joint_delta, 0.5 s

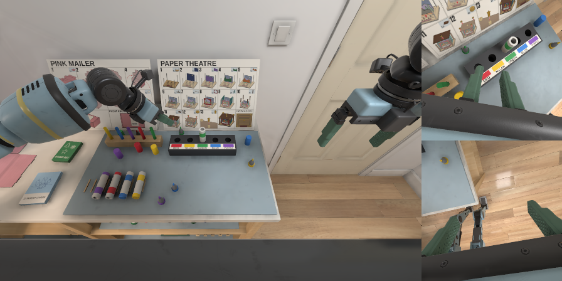R joints 108 66 -76 121 -81 102 -124, 390 -313 1096, 1 0 -100, 0 -100 0, 110. L joints 88 44 -74 98 79 -60 5, 567 148 992, 33 -46 -82, -73 -67 8, 28. Torso joints 478. Base. Head 0 50. Camera 140 0 1395, 64 0 -77, 0 -100 0

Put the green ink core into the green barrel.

R500501500500500500500500 L545463472342499369512500 B500500500
